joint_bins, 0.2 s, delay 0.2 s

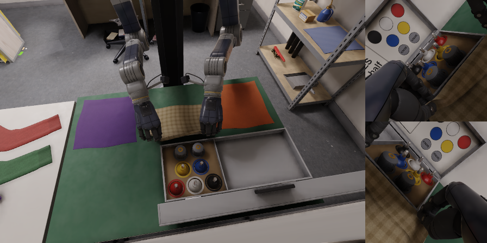R joints -30 18 29 85 3 -51 -21, 588 -119 59, 25 -1 -97, 93 28 24, 0, tips 19 52 120, 23 56 127, 8 51 126, -12 47 122, -28 49 109. L joints 19 26 -48 80 4 -48 14, 598 64 57, 26 -1 -97, -92 31 -25, 0, tips 16 -32 123, 20 -46 124, 3 -46 125, -12 -47 122, -27 -49 110. Torso joints 597. Base. Camera 904 -60 638, -53 7 -84, 14 99 -1

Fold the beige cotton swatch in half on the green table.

127 125 128 128 129 131 129 0 128 128 128 128 128 128 128 128 128 128 128 128 128 128 128 129 124 128 128 126 131 128 1 128 128 128 128 128 128 128 128 128 128 128 128 128 128 128 128 128 128 128
